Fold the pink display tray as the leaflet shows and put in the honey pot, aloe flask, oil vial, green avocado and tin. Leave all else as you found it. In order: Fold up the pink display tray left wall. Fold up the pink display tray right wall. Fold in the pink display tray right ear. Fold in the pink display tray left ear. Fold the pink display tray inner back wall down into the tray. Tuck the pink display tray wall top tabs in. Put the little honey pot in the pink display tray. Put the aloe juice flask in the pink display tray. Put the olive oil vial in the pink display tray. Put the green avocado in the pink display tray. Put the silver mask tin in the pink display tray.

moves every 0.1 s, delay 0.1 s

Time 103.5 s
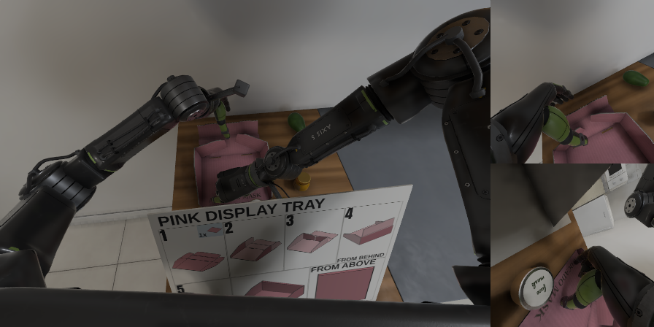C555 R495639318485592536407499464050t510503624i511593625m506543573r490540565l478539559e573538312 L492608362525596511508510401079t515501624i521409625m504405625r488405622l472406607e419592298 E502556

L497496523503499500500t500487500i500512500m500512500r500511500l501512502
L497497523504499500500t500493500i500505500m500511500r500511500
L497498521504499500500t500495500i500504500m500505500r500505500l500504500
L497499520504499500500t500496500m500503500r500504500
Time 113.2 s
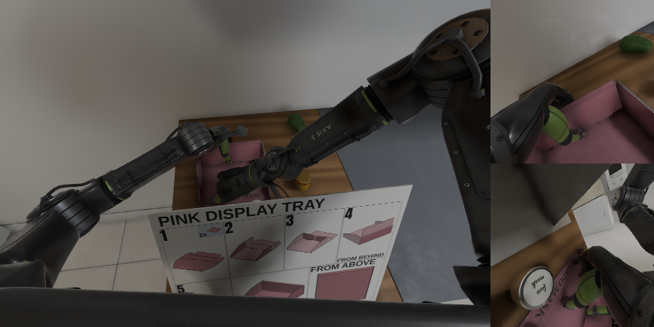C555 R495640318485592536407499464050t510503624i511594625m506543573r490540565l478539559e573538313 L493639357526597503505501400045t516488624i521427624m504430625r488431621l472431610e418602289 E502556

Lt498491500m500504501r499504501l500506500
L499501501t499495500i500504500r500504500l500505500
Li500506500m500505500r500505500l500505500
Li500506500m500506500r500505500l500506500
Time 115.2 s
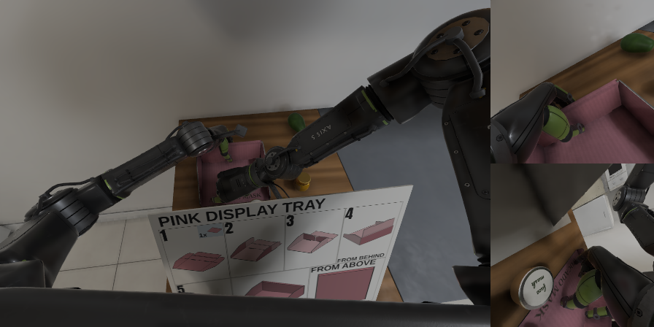C555 R495640318485592536407499464050t510503624i511594625m506543573r490540565l478539559e574538313 L492639357525597502506500400020t518484625i527449625m505449625r487450622l473450609e418602289 E502556

L501498507496502499500
L501497507494502499500m499506497l500501500
L501495508494502499500
L501493507495502499500
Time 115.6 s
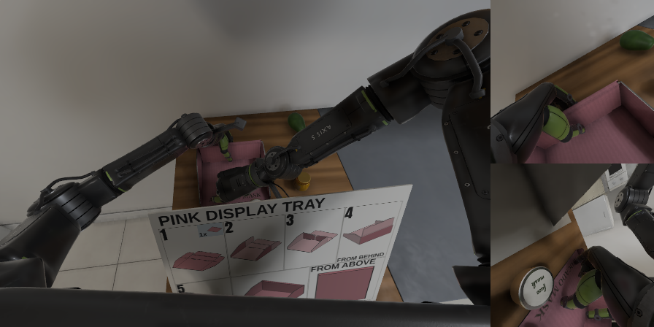C555 R495639318485592536407499464051t510503624i511594625m506543573r490540565l478539559e574538313 L492640358526596492503491400019t518484625i527450624m504451625r488452621l473451609e420600292 E502556

L501491506496502499500
L501491504497501499500i493514493
hold
L500494504t502462488i495513494
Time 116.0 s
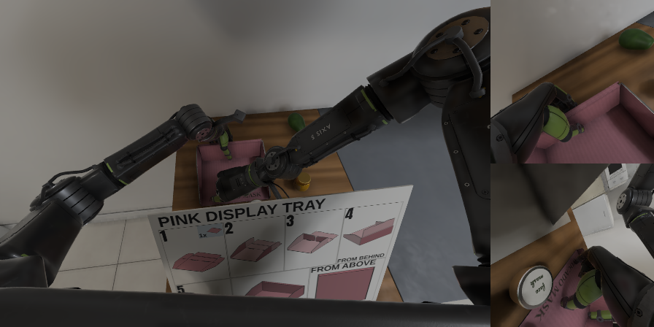C555 R495639318485592536407499464051t509503624i511594625m506543573r490540565l478539559e573537312 L493639359526596487502486401017t516482625i521451624m504451624r488452621l473452609e420599294 E502556

Li500511495
hold
Li496513494
hold
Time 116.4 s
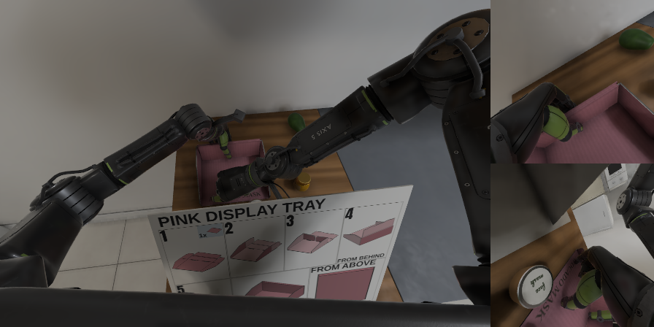C555 R495639318485592536407499464051t509503624i511594625m506543573r490540565l478539559e574538312 L492639359526596487502486401014t515479625i519451624m504451624r488452620l473452609e420599294 E502556

Lt504466489i500511495
R504507500500502498500
R506499504503505499500t506497501i503500501r500500501
R507494512505508501500t506495501i503500501m500500501l501500501
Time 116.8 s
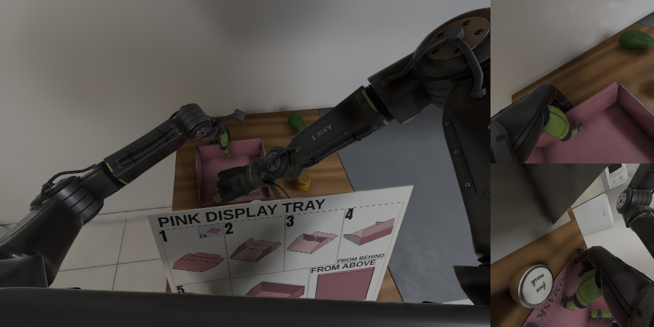C555 R495639318486592538406499466052t509502624i512596625m506543573r490540565l478539559e574537312 L493639359526596487502486401013t515478624i518450624m504451624r488452620l473452609e421598293 E502556

R509492520507509502500t504496500i502500500e511499498
R510494521507508501500e515506498
R508501515505505501500i501499500 Lt502469489i502514494m501507497
R505507509503503501500t501506500i501494501m500500499r500500499l500500499
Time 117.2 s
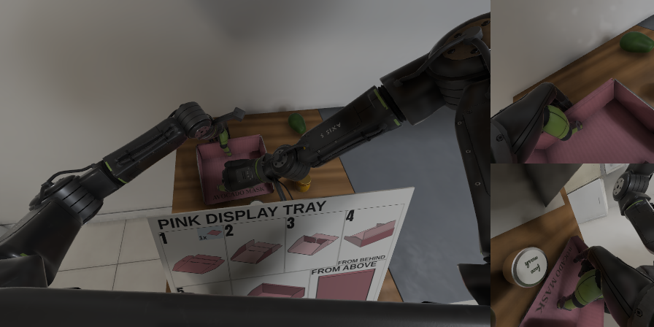C556 R499638327489587548403500477058t515497624i515597625m506543574r490540566l479539560e579539310 L492638359526596487502486401013t516477624i518449625m504450625r488452620l473452609e420598293 E502556

R502512503t501507501i501492502m500500497r500500497l500500497
R501512500t501505501i501495501 L500498500498501500500
R501511501500501499500t502503501i502497501m500500497r500500497l500500498 L501496501496502500500t502471490i500516493
Ri502498501m500500497r499501498 L501494502494502499500
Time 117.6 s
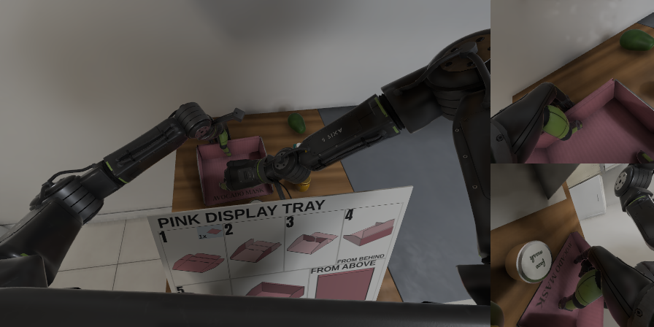C555 R499640328488586549402499479056t512498624i512595625m506543571r491540563l479540557e580542311 L492639359525596485501484401012t516475624i520447626m504449626r488452621l473452609e421598294 E502556

R502509502t503502501m500500499 L501493503493502499500
Rt504501500i503499500r500500501 L502492503493502499500
Rt504504501i503496501r500500501 L501492502494502499500
Rt504509501i503492501m500500498r500501499l500501499 L501493500496502499500t501473491i500518492m501509495
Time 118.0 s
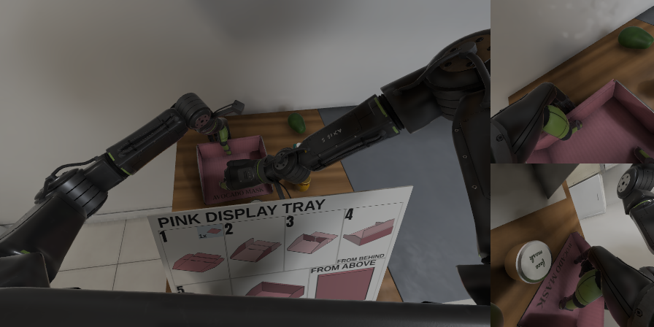C555 R499639328488586550402499479056t511498624i512595625m506543570r490540562l479540556e581542311 L492638360526594476499476403012t516475624i519447626m504449626r488452621l473452609e423596296 E502556

Rt504506501i503494501m500500497r500501497l500501498 L501493500498501499500
Rt505505501i504496501
Rt505504501i504497501r500500499
Rt505503501i504498501m500500501r500500501l501499501 Lt499472490i497518491
Rt505502501i504499501m500500502r500500502
Rm500500503r500500502l500499502
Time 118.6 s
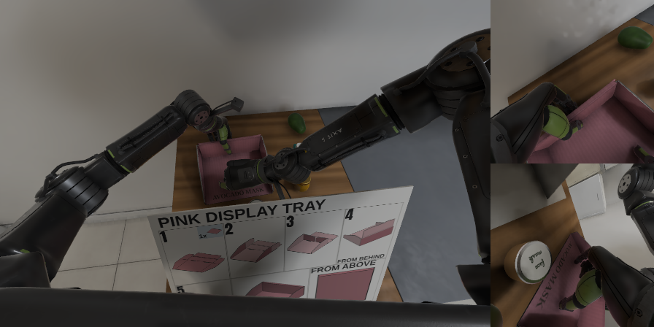C555 R499639328488586550402499479056t511498624i511595625m506543568r490541561l479540555e580542311 L492638360526593475498474403012t518475624i521447626m506448626r488452621l473452609e423596297 E502556

Rt505501501i504500501m500500503r500500502l500500502 L501496499500499499500t499486497i499509497m499505498r500501500
R502511501r500500502 L500498498503496500500t501500500i501500500m500501500r500501500
Rm500500502 L500500497506494500500t501502500i501498500m501498500r500498500l500498500
R501510501t504503500i503497501 L499501496507493500500t501505500i501497500m501496500r500496500l500495500
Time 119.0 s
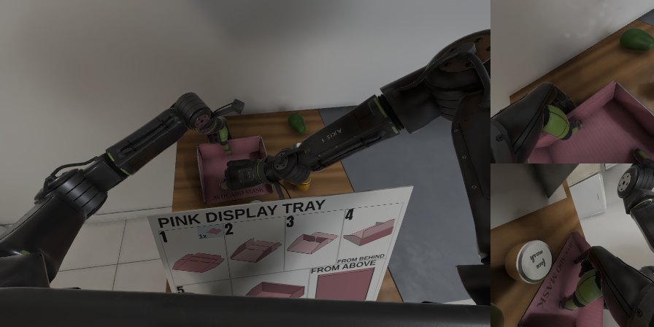C555 R499640328489586550402499479056t511498625i512596625m506543571r490541563l479540557e580542311 L492637360527594480502478402014t517475624i521446626m505447627r487451622l473452609e423596296 E502556

Rt504507501i503493502m500500499r500500499l500500499 L498504494508493501500t500509500i500488500m501482501r499482501l499489500
Rt504509501i503491502m500500497r500500497l500500498 L499506494511494503500t498507500i500483499m500485499r500480499l499480501e494508490
Rt505507501i504493501 L499507495513495503500t497504499m499488498r501487499l500485500e494508489
Rm500500497r500500497l501501498 L499507497511496502500t496500499i499494499m498496498r501494500
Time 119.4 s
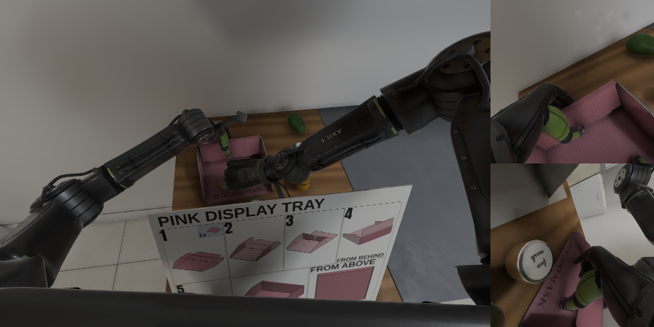C555 R499640329488586550402499479056t510498624i511596625m506543569r490541561l478540556e580543312 L492638359526597500512497401042t517487624i522429625m506431626r487431621l472433610e419600292 E502556

Rm500500497r500500497l501501498 L499506499507498501500t496497499i499500500m498499499l500495499
Rt505506501i504494501r500501498l500501498 Lt497495500i499502500l500496500
R502509500t505504501i504496501m500501499 L498502500t498495500
Rt505503501i504497501m500500501r499500501l500500501 Lt498494500i500501500
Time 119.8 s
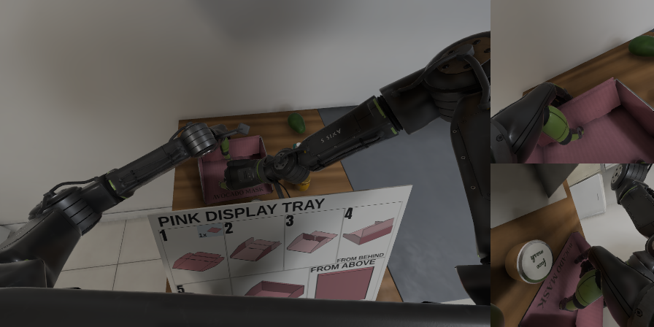C555 R499640329488586550402499479057t510498624i511596624m506543567r490541559l479541553e580543312 L492640359525597506513503401042t515486624i521430625m504429625r488429622l472428609e419602290 E502556

Rm500500502r500500502l501499502 Lt499498500i500504500m500504500r500505500l500505500
Rt505502501i504498502m500500503r500499503l501499503 Lt500499500
Rt505501501m500500503r500499503 Li500504500m500504500r500505500l500505500
Ri504498501m500500503l500499502 Li500504500m500504500r500505500l500505500
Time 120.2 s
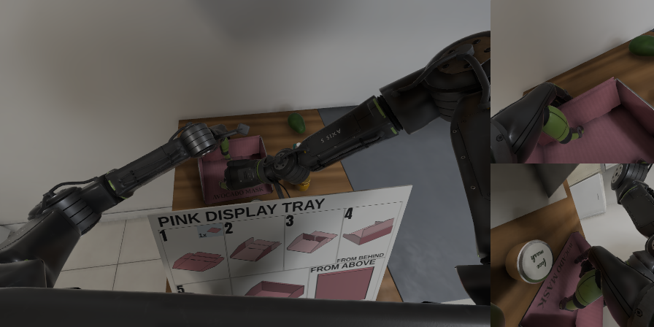C555 R499640329488586550402499479056t510499624i511596625m506544569r490541561l479540556e580543312 L492640359525597506513503401037t516485624i521433625m504433625r488433622l473432609e419602290 E502556

Rt505502501i504497501r500500502 Li500504500m500504500r500505500l500505500
Rt505507501i504492501m500500499r500501500 Lt499498500i500504500m500504500r500505500l500505500
Rt505509501i504491502m500500497r500500497l500501498 Li500505500m500505500r500505500l500505500
Rr500500497l501501498 Li500505500m500505500r500505500l500505500
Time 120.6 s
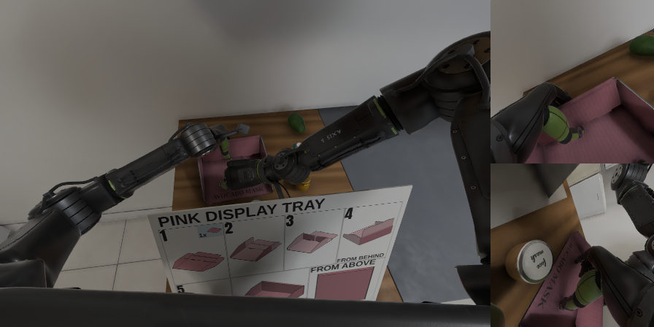C555 R499640329488586550402499479056t510498624i511596625m506544570r490541562l479539557e580543312 L492640359525597506513503401032t516486624i521439625m504439625r488439622l473439609e419602290 E502556

Rt505507501i504493502m500500497r500500497l501501498 Li500505500m500505500r500505500l500505500
Rt505505501i504494501m500500497r500501498l500501498 Li500505500m500505500r500505500l500505500
Li501500500m500505500r500505500l500505500
Ri504495501m500501500 Lt500489499i500504498m500501499l500502500
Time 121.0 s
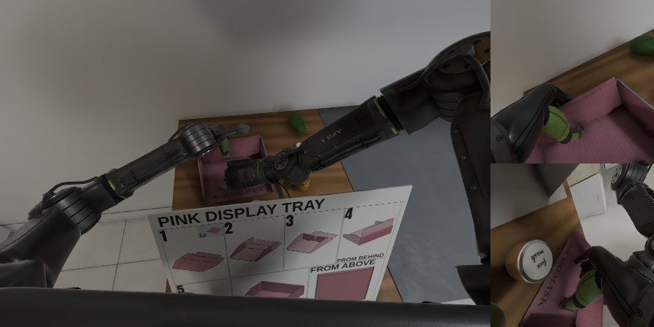C555 R499640329488586550402499479057t510498624i511596625m506544566r490541559l479541554e580543311 L492639359525597507513503401028t516486624i521442626m504444626r488445622l472445609e419602290 E502556

Rt505504501i504496501m500500501r500500501l500499500 Lt501477497i499509497m500502498r500502499
Rt505503501i504497501m500500502r500500502l501499501 Lt502467492i499514494m501505496r500504498
Rt505502501m500500503l501499502 Lt502471492i499516493m501508496r500506498l500501499
Ri504498501m500500503r500499502l500500502 Lt502474492i499519492m501511496r501506498l500502499
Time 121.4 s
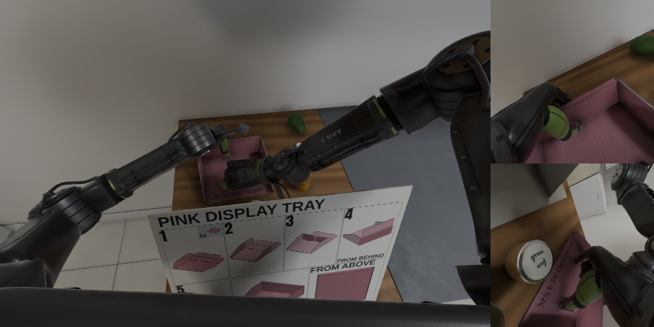C555 R499640329489586550402499479057t510498624i511596625m506544568r490541561l479540555e580543311 L492640359525597507513503401015t516474623i521445625m505445624r487446622l473446609e419602290 E502556

Rt505501500m500500503r500499502l500500502 L500501500m500511496
Ri504499501r500499502l500500502 L500500501498500500500t502474492i499519493m500511496r501506497l500501500
Rm500500502r500500502 L500499502496500499500
L499498504494501499500
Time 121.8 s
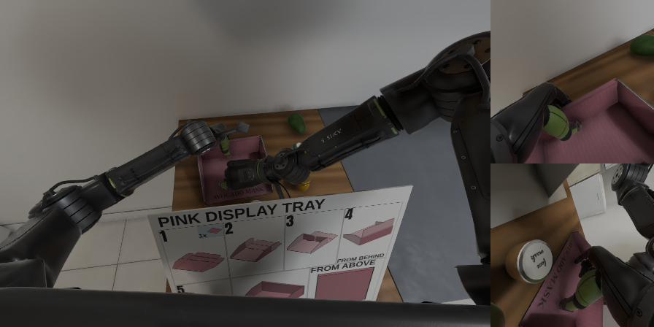C555 R499640329488586550402499479057t510498624i511596625m506544571r490540563l479540557e580543311 L492639360526597504513500401013t515476624i518447625m504448625r488448621l472447609e419601291 E502556

R501509500t505500501r500500501l500500501 L499497504492502499500t503472491m501508496r500503499
Rm500500501 L499495504491503499500
Rr500500501 L499493504492502499500
L499491503493502499500
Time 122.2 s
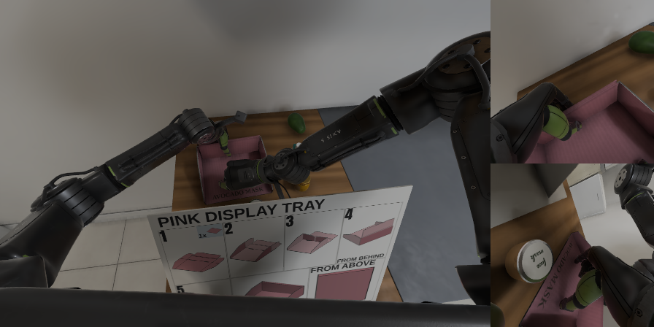C555 R499640329488586550402499479057t510498624i511596625m506544573r490540564l478540558e581543311 L492639360526596490510488401012t515475624i518449625m505449624r488450620l472447609e421599293 E502556

L500491502495502499500
hold
hold
hold
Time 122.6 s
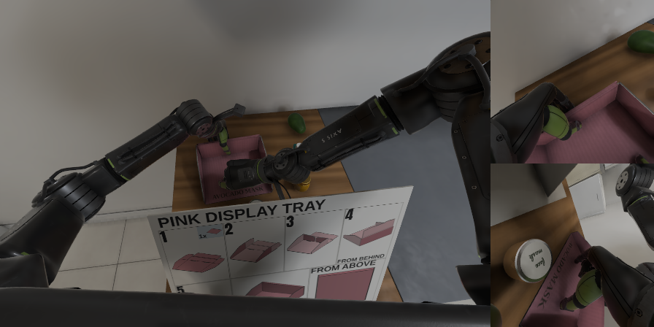C555 R499640329488586550402498479057t509498624i511596625m506544573r490540565l478540558e581543311 L492638361527595486508483402011t515475624i517449625m505449624r488450620l472447609e421597295 E502556

hold
R502512499m500500501 L500495501498500499500
R502513499 L500496501497500499500
R502515499 L500495502496501499500
R502516499 L500495503494502499500
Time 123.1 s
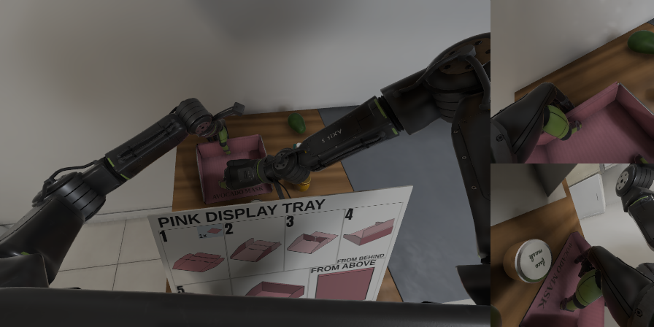C555 R499640329488585550402498479057t509498624i511596625m506544574r490540565l478540558e581543311 L491638361528595484508481402011t515475624i517449625m505449624r488450620l473447609e422597296 E502556

L500494504493502499500
L500493504493502499500
hold
hold
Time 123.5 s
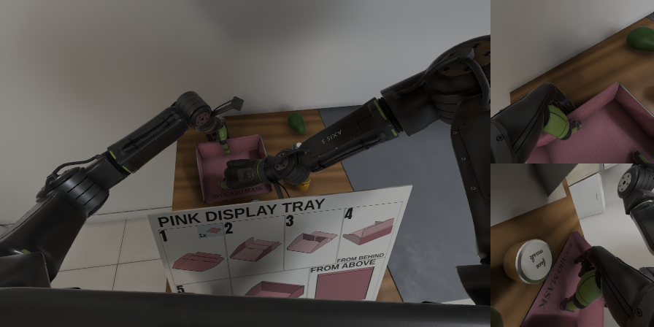C555 R499640330488585551402498480058t508498624i511597624m506544574r490540565l478540558e581544311 L491638362528593475505472404011t515475624i517448625m505449624r488450620l472447609e424596298 E502556

hold
hold
Lt504472490i502517492
hold
Li501516492r500500501
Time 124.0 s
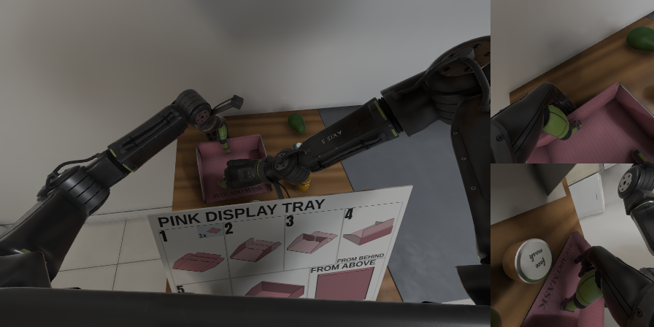C555 R499640330487585551402498480058t508498624i511596624m506544574r490540565l478540558e581544311 L491638362527593475505472404011t515475624i520448625m505449624r488450620l472447609e424596298 E502556

Li499514493
hold
R503515497 L501493503500500499500t502472490r500502499
R503515496 L500493504
L500493505
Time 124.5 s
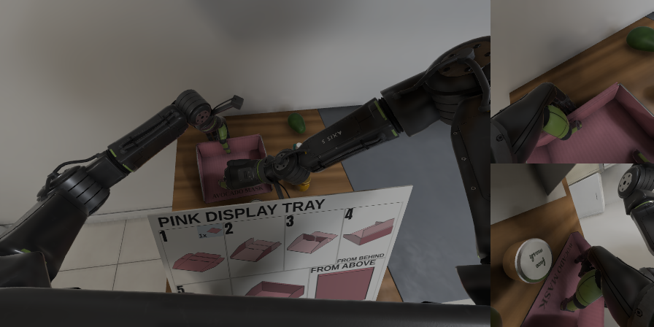C555 R499640330488585551402498480058t508498624i511597624m506544574r490540565l478540558e581544311 L491638362528593475505473404011t515475624i519448625m505449624r487450621l472447609e424596298 E502556

R503515495 L499492507
R503515494 L499491508
R503515492 L498492508
L498492508501500500500i500514494m499505497r501502499
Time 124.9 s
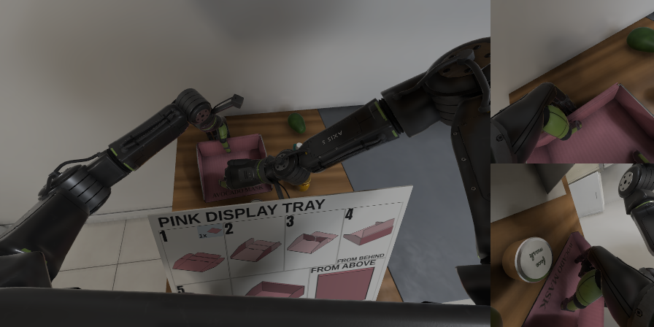C555 R499640330488585552402498481057t507499624i511597624m506544574r490540565l478540558e582545311 L492639362528593475505472404011t515475624i519449624m505450624r487451621l473447609e424595298 E502556

L498491508
L498491507
Rt509500501
Lm501504498
Rm500500499
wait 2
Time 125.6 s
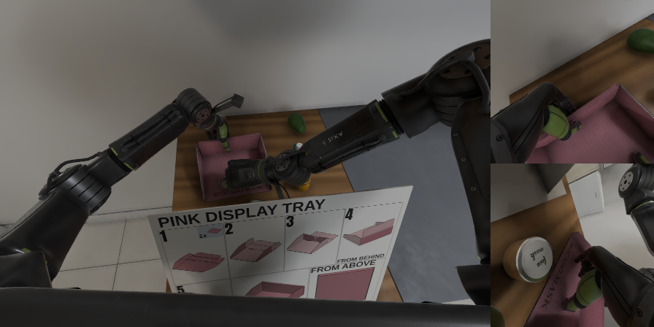C555 R499640330488585552402497481058t506498624i511599624m506544573r490540565l478540558e582545311 L492638363527593476505473404010t514475624i518450624m504450623r488452620l472447609e424595298 E502556

R502509494i504496501 L498495503501499500500t502485497i501507497m500502499
R502504496t509499501i504498501m500500501l500499501 L499498500503498500500t499500500i500500501m499500500
R501498498t509497501i504499502r500500501 L499501496505498501500t500502500i500498500m500498500r500498500l500498500
R500492501499498498500 L499503492505498501500t500503499i499496499m500495500r500495500l500495500
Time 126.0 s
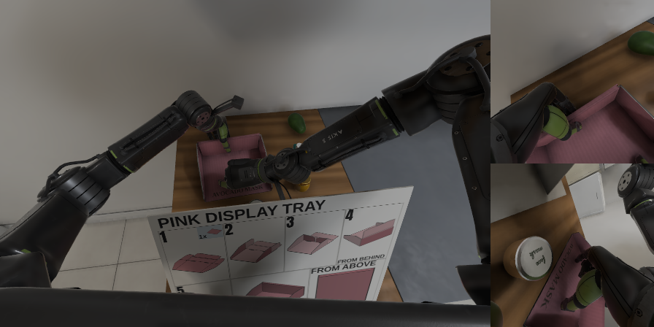C556 R500640329489586550402499480059t511497624i513599625m506544573r490540565l478539559e581542310 L492638363528594482507479402013t514478625i518449625m504450623r488452620l473447609e423596296 E502556

R498490511501493499500t505498500i503499501m500500501 L499504491504498501500t501507499i498483500m500489500r500482501l500484500
R497492521503489500500i501500500 L500504493504499501500t501506500i500480500m500484501r500485501l499487501e495502496
R498497523503488500500t500499500 L500503496t501500500i502486500m500486501l500491500
R499501520502489500500 Lt500493501i504502501m500502502r499503501l500505500
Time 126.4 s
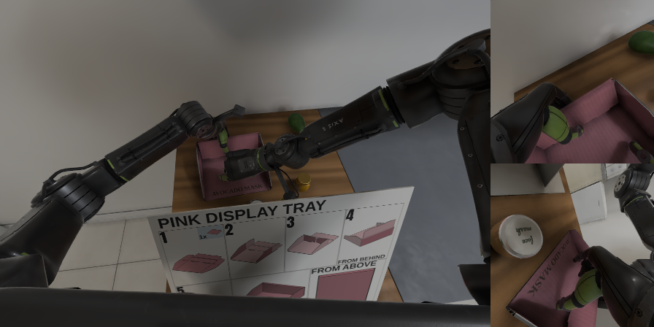C556 R498637337482585550406500467061t515495624i515598626m506544574r490540566l478539559e582543310 L492639361528595488508485402037t515485624i518431624m504434624r488436621l472433609e421597294 E502556

R499507512501494501500 Li503502501m500503501r499503501l500506500
R500512503t500501500 Lt500494500i502503500m500504500r500498501
R500514499501500500500 Lt500489498i501503499r500501500
R501516499 Lt501479495i500509498m500505498
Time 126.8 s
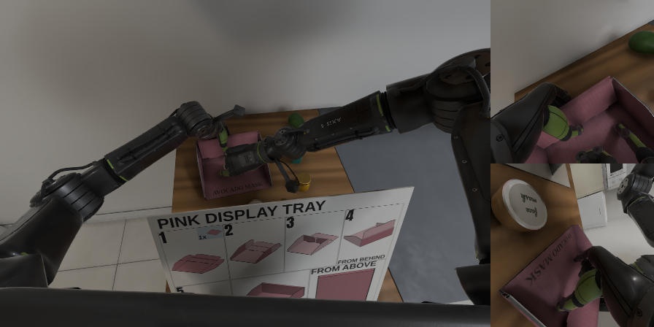C555 R497640340478583551408499461063t513494624i512599625m506544574r490540566l478539559e583548310 L491639361527595488508485401031t515480625i521433625m504435626r488437622l472438609e421597294 E502556

R501516500 L500501500t502470492i499515496m501510497r500504499
Rt505503501i505499501 L500501501t502473491i499518494m501512495r501507498
Rt507503501i506498501 L500499502497500499500t502480493i499518494m501512495r501507498l500502500
Rt508503501i506497501 L500496502496501499500i499517494m500512495l500503500
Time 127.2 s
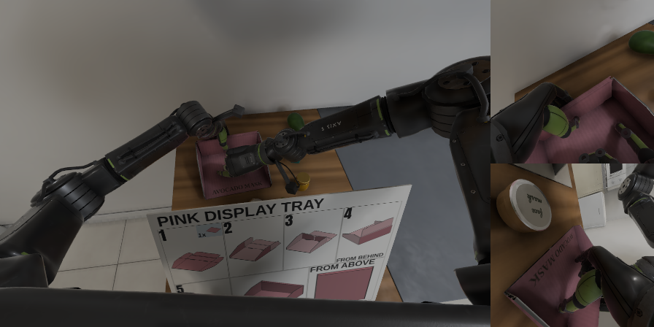C555 R497640341477583551408498461064t510493623i511600624m506544574r490540566l478539559e584550311 L491639362527595487508485402014t516466622i521437625m504438625r488440621l472439609e421597295 E502556

Rt509504501i507497501 L500495503496501499500t502481493
Rt511504502i508496502 L500493504495501499500t502480492i500517494m500512495r500505498l500502500
Rt511505502 L499492504495502499500t503479492i500517494m501512496r500505498l500502500
Rt512506502i509495503 L500491504496502499500
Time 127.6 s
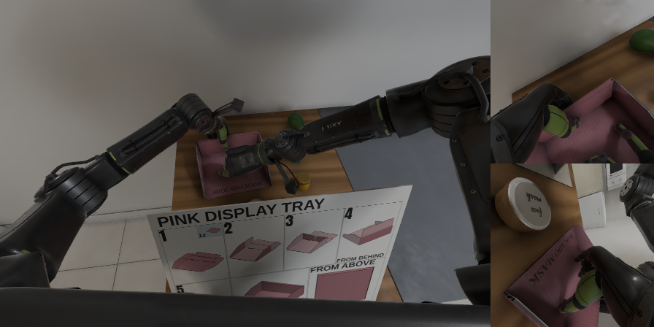C555 R497640341477583552408499461064t510493624i511601624m506544574r490540566l478539559e584550311 L491639363527594479506476403013t515467623i520439625m504440625r488442621l472442609e423595297 E502556

Rt513506502i510494503 L500490504497501499500t503477492i500517494m501512496l500502500
Rt513506502 L500489504
Rt514507502i510491503 Lt502475491i500516494m500511495l500502500
Rt514507502i510490503 Lt502473490i498517494m500512495l500503500
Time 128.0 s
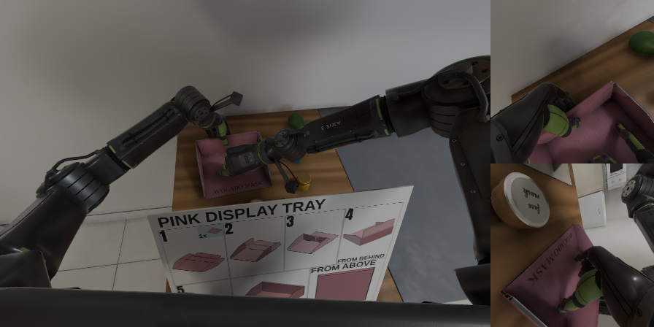C555 R497640342477582552408499462065t511493624i513603624m506544574r490540566l478539559e584550310 L491637364528593476506474404011t516468624i522442625m504443625r488445620l472444609e424594299 E502556

Rt507506502i505492503
Rt504510502i502488503m500500497r500500498l501501498
Rt504513502i502486503r500500497 L500495500499500500500
Rt505518503i504481504m500500497l501501497
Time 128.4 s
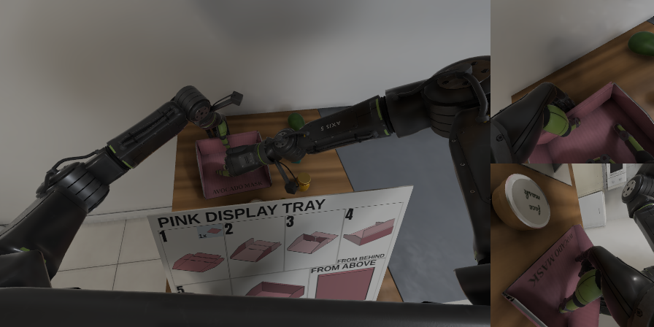C555 R497640341477583552408499462065t509493624i510602624m506544573r490540564l479539558e584550310 L491637364528593476505474404010t515468624i519442625m503443626r488445619l472447609e424594299 E502556

Rt506521503i505478504m500500497r500500497
Rt507519503i505479504m500500497l500500498 L500499500500500500500
Rt508515502m500500497r499500497l500500498
Rm500500497l500500498
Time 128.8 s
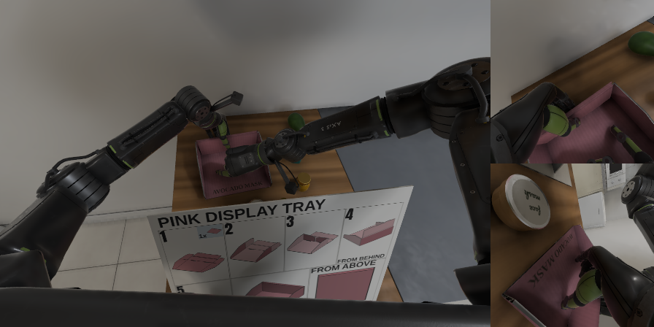C555 R497640341477582552408498461058t507500625i511601624m506544569r491540561l479540555e584550310 L491637364528593477506474404010t515468624i519443625m503444626r488445619l472447609e424594299 E502556

Rm500500497r500501497l500501498 Lt504473489m502512494r500500501
L500500500500500500500
Rm500500497r500501498l500501498
hold
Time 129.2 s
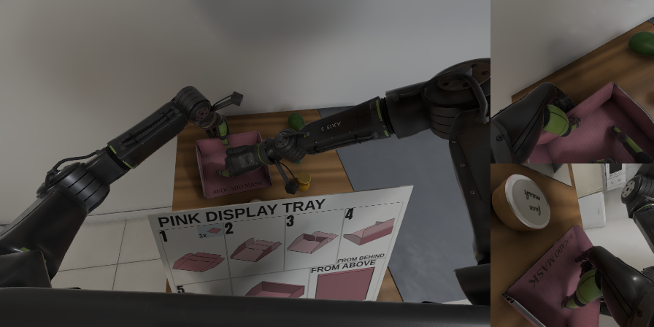C555 R497640341477582552408498461057t506501625i511601624m506544565r490541558l479541553e585551310 L491637364528593477506475403010t515469624i519443625m505444626r488445620l472447609e424594299 E502556

hold
Rm500501499r500501499l500501499 L500500500500500500500
hold
hold
hold
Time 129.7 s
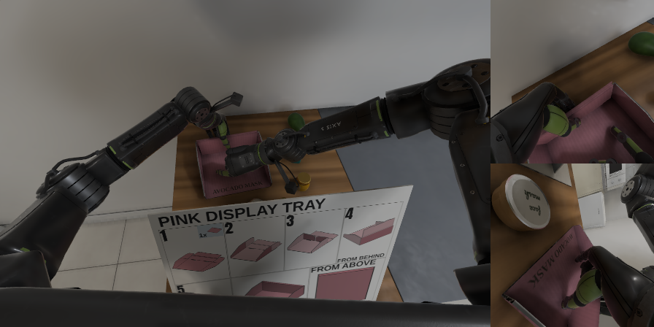C555 R497640341477582552408498461058t506500625i511601624m506545563r490543556l478542551e585551311 L491637364528593478506475403012t515470625i520443625m505444626r488445620l472447609e424594299 E502556

hold
Rt509509502i505483503r499501499 Lt501484495i501509497m500506497
Rt509507502i505486503 Lt500498500i500501500m500501500
Rt509506502i505487503 Lt500502500i499498500m500498500r500498500l500498500
Rt509504501i505488503 Lt500503500i499496500m500496500r500495500l500495500
Rt509503501i505489503 Lt500507499i500491500m500489500r500489501l500487500
Lt500510499i501487500m500483500r500484501l500481500
Rt509502501i505490502m500500501r500500501l501499501 Li502488500m499487500l500486500
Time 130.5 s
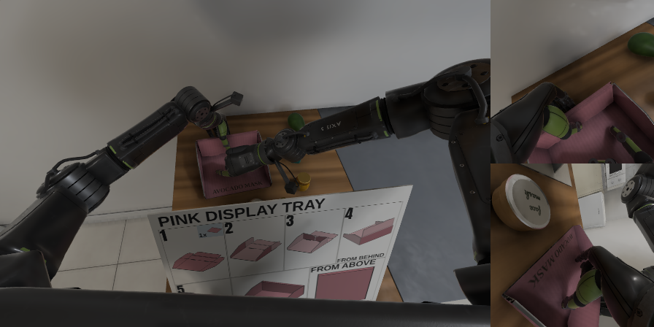C555 R497640341477582552408498461058t506501624i511601624m506545563r489543556l478542551e584551311 L491637364528593477505475403032t515480625i519433625m505432626r488434621l472434610e424594299 E502556

Rt509500501i505492502m500500502r500499502 Lt500505499i502493500m499494499l500491500
Rt509499501i505493502m500499503r500499503l501499502 Lt500501499i501498500r500497500
Rt509498501i505494503m500499504r500499503l501499503 Lt499499499
Rt509497500i505494502m500499504r500499503 L500500500t499497500
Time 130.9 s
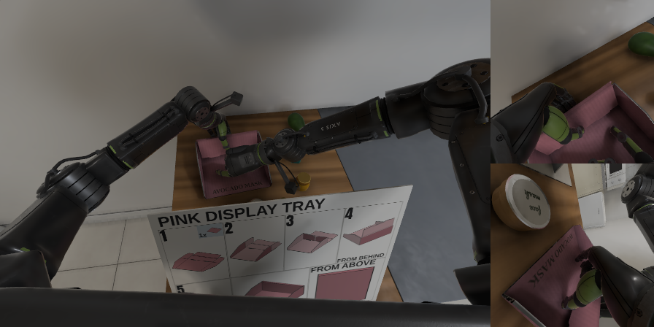C555 R497640341477582552408498461057t506501624i511601624m506544566r490542559l479541553e584551311 L491637364528593477506475403044t516486624i521427625m504427625r488427621l472425610e424594299 E502556

Ri505495502m500500504r500499503l500499503 Lt499496500
Rt509499501i505493502 L496499499499500499500t499495500
Rt509498501i505494502 L488497498499500497500t499494500
R502510499t509497501i504494502 L482497497500499495500
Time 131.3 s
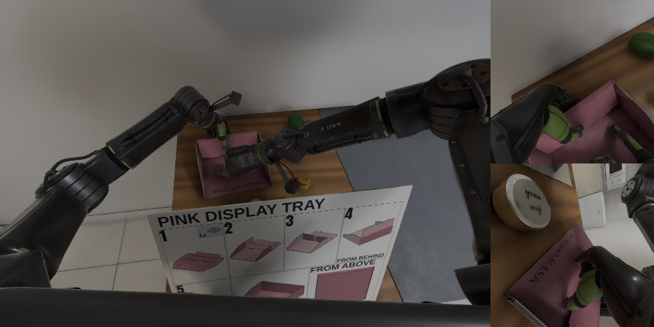C555 R497640341477582552408498461057t506501624i511602624m506544570r490541562l478540556e584551311 L489636364530592476505474404042t516483624i521427625m504427625r488426621l472425610e422594298 E502556

R502505499t509495501i504496502m500500502r500500502l501500501 L480498496501499494500t498495500
R503496498t508489499i504502500m500500503l501499502 L480500495501499495500t498495500
R504485497t508488498i504504499m500500504r500500502l501499503 L480500495501499495500t497495500
R504480496t505491498i503505499r500500502l500500502 L484500495501499496500t497495500
